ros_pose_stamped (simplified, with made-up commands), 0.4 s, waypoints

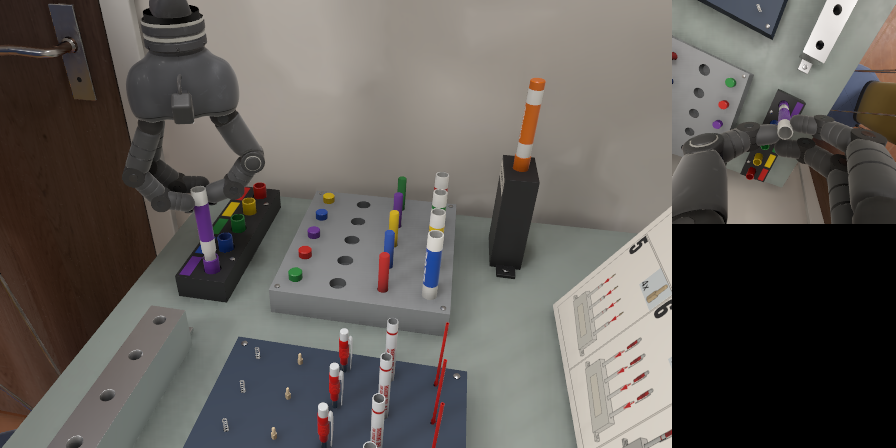R 519 -34 90, 0 0 -100, -100 -9 0, 1, tips 0 -15 160, 15 16 160, -15 0 156. Camera 633 -598 418, 6 83 -55, 100 -8 -1
pose: {position: {x: 0.5193, y: -0.0341, z: 0.0905}, orientation: {x: -0.737, y: 0.675, z: 0.002, w: 0.001}}
gripper: {position: 0.0008}
thumb: {thumb_x: 0.0000, thumb_y: -0.0154, thumb_z: 0.1595}
index: {index_x: 0.0152, index_y: 0.0160, index_z: 0.1603}
middle: {middle_x: -0.0152, middle_y: -0.0003, middle_z: 0.1556}

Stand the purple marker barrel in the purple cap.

pose: {position: {x: 0.5193, y: -0.0341, z: 0.0925}, orientation: {x: -0.738, y: 0.675, z: 0.002, w: 0.001}}
gripper: {position: 0.0052}
thumb: {thumb_x: 0.0000, thumb_y: -0.0186, thumb_z: 0.1595}
index: {index_x: 0.0152, index_y: 0.0180, index_z: 0.1604}
middle: {middle_x: -0.0152, middle_y: 0.0027, middle_z: 0.1556}
